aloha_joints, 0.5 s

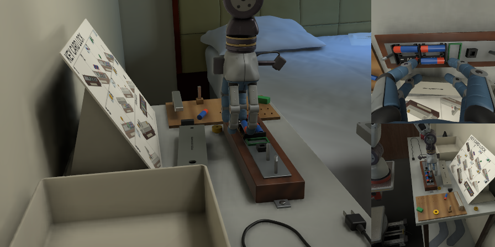R joints 10 15 134 1 29 -100, 689 -65 870, 5 0 -100, 0 100 0, 61, tips 18 -39 147, 18 38 147, -18 33 146, -18 -33 146. Torso joints 341. Camera 855 799 1205, -6 -93 -36, -99 9 -5
[0.170, 0.259, 2.334, 0.009, 0.499, -1.748, 0.48, 0.018, -0.039, 0.147, 0.018, 0.038, 0.147, -0.018, 0.033, 0.146, -0.018, -0.033, 0.146, 0.341]

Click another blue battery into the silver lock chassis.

[0.169, 0.242, 2.328, 0.005, 0.521, -1.745, 0.43, 0.018, -0.034, 0.147, 0.018, 0.034, 0.147, -0.018, 0.033, 0.146, -0.018, -0.033, 0.146, 0.341]
